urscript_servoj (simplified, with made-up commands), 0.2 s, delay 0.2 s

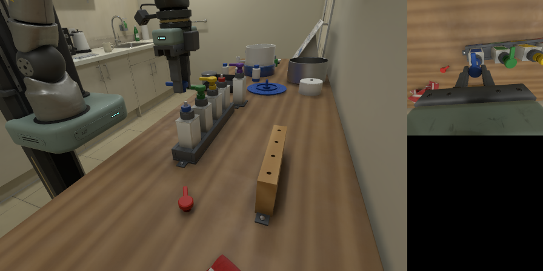R joints -8 16 -8 110 3 54 0, 493 10 194, 0 0 -100, 3 100 0, 28. Torso joints 492. Base. Camera 730 -422 330, -35 80 -49, 93 37 -7
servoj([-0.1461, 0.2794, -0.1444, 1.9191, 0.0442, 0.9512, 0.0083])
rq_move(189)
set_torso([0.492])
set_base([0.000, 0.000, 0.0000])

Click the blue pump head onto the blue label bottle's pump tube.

servoj([-0.1475, 0.2978, -0.1401, 1.9212, 0.0496, 0.9279, 0.0094])
rq_move(255)
